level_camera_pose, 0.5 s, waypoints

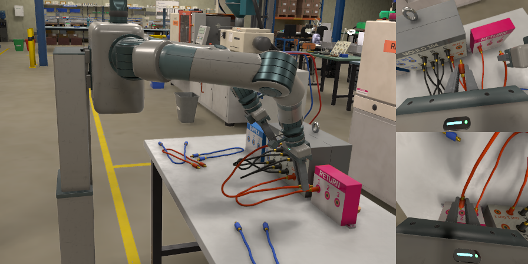R 389 568 1311, 29 96 7, -22 -1 98, 17. L 311 469 1484, 55 83 9, 16 1 -99, 17. Base. Camera 1544, 1 28 96, 100 -3 0
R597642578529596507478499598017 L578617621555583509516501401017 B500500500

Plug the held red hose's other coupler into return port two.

R601644575532594510471500596000 L593657622548586515529501404000
